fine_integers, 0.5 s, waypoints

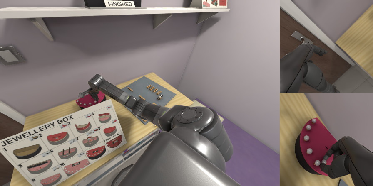R 618 -190 93, -4 -6 -100, 98 17 -5, 1, tips 15 35 124, 16 59 125, 7 44 64, -10 41 57, -22 41 52. L 658 378 280, -1 0 -100, -89 45 1, 96, tips 15 13 123, 23 -104 125, 6 -106 126, -10 -40 66, -21 -39 59. Base. Head -47 43. Camera 62 -59 628, 47 -54 -70, -73 -68 2
61820,-19045,9305,20210,23918,-1176,123,1515,3520,12371,1581,5935,12455,695,4351,6411,-962,4079,5696,-2156,4054,5160,65792,37820,28037,16363,-26710,-123,9600,1469,1264,12277,2334,-10386,12494,618,-10625,12559,-985,-3989,6571,-2135,-3925,5946,0,0,0,-8257,7550

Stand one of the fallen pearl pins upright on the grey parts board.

61855,-19106,10283,20215,23921,-1191,16,1603,4162,12139,1721,5344,12259,596,4552,6264,-970,4284,5575,-2152,4132,5062,65804,37817,28036,16361,-26711,-131,9600,1475,1263,12275,2333,-10536,12497,613,-10642,12556,-987,-3993,6568,-2113,-3925,5939,-15,-14,-4,-8253,7551
